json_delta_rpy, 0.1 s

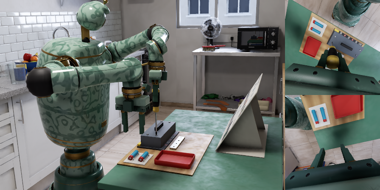R 417 -338 177, 0 1 -100, 99 -11 0, 50. L 432 -81 226, -3 -3 -100, -16 99 -3, 29. Base. Camera 768 -1375 568, -28 93 -24, 96 28 -3

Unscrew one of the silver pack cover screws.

{"left": {"position": {"x": -0.2, "y": 0.4, "z": 0.5}, "rotation": {"roll": 0.2, "pitch": 0.6, "yaw": 11.1}, "grip": 0.17}}
